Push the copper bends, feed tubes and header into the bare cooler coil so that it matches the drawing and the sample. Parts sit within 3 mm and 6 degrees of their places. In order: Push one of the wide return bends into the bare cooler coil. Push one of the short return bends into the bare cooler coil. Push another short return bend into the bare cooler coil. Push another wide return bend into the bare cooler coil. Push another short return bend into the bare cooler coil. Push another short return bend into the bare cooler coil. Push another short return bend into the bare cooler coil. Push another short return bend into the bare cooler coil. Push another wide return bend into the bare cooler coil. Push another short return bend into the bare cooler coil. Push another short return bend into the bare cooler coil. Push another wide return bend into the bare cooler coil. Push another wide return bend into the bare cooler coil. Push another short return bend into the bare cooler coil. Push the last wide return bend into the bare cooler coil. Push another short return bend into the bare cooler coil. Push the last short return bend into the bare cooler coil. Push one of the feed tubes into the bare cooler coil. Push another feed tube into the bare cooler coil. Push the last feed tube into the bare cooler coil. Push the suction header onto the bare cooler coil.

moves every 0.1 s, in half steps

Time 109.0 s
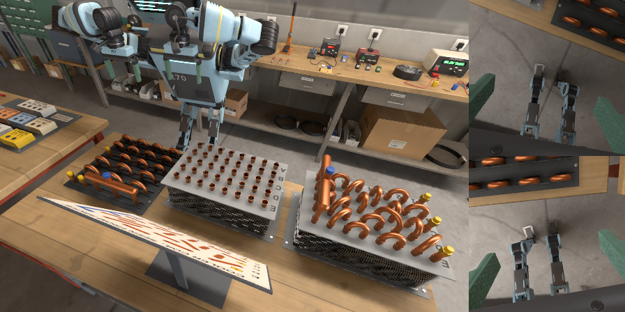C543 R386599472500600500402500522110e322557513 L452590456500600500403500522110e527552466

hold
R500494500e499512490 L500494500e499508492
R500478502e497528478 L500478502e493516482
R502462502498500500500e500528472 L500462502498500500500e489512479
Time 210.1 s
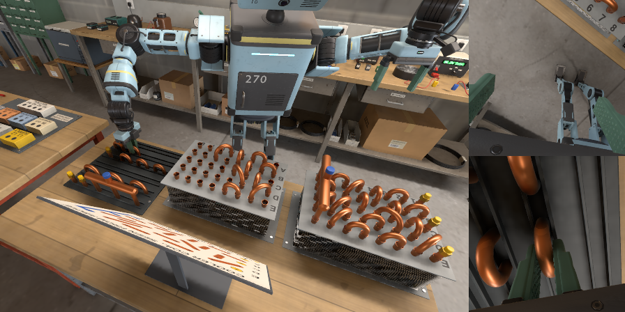C543 R387671441500600500534500594015e391568500 L623570409500600500400500497110e670543462

R500496500
R500480500
R504460498e502492526
R521438487e502494526
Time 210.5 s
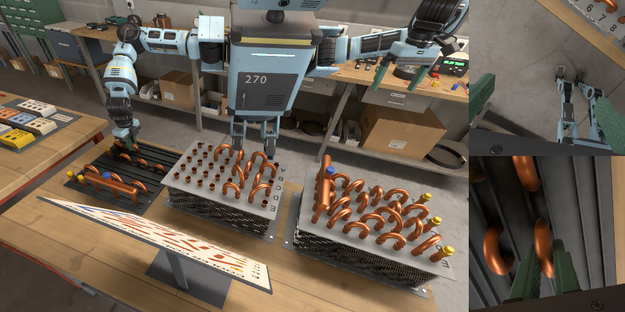C543 R387666441500600500534500594014e392567503 L623570409500600501400500497110e670544462

R542426475
R561428460
R573442453
R580446449
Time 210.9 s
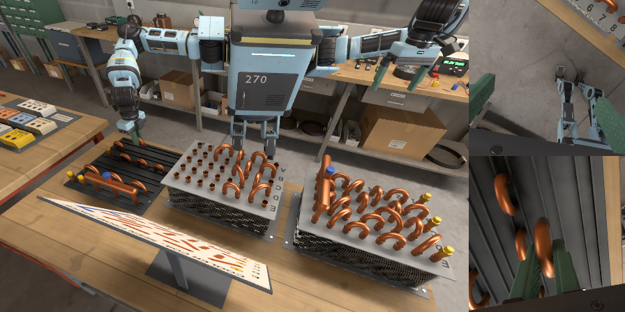C543 R399652433499600500534500594014e392567503 L623570409500600500400500497110e670544462

R580448449
R580448449
R582448449
R582450449
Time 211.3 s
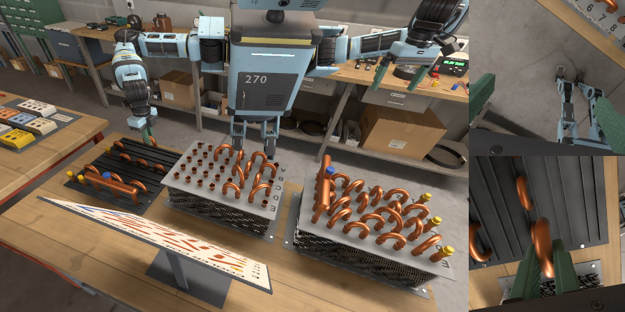C543 R419640420499600500534500594014e391570492 L623570409500600500400500497110e670543462

R582452447
R582454447
R586460448
R588466446e526514408
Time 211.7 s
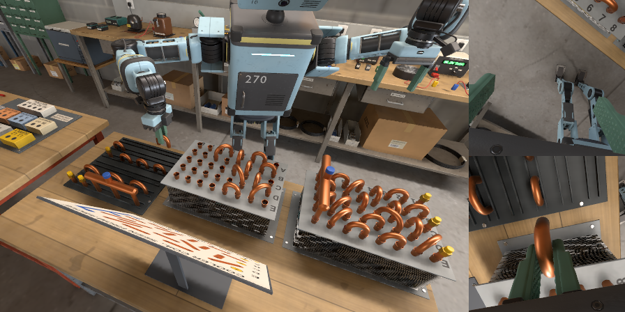C543 R437630409499600500534500594014e394574475 L623570409500600500400500497110e670543462

R588472444e532508406
R588478442
R590486444
R592492444
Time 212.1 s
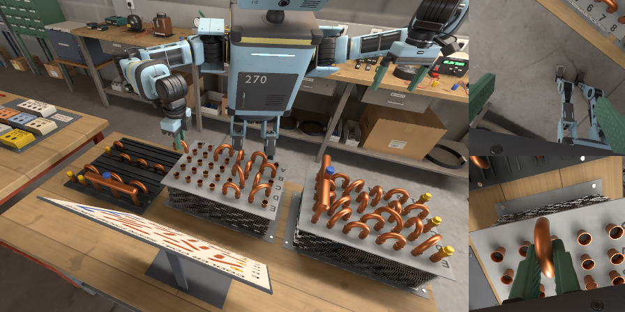C543 R456626396499600500534500594014e403576454 L623570409500600500400500497110e670544462

R592496442
R592498442
R592500442500500498500e571500425
R592500444
